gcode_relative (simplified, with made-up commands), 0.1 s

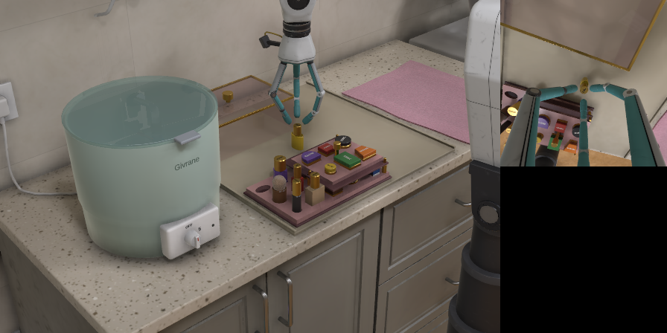R 566 -149 87, 0 1 -100, -35 -94 -1, 29, tips 0 -21 199, 18 11 199, -18 10 199. Base. Camera -387 1062 879, 58 -63 -51, -75 -66 -4

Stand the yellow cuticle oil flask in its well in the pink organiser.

G91 G1 X0.0 Y-0.3 Z-2.0 A0.0 B0.0 C-0.2 S29.0
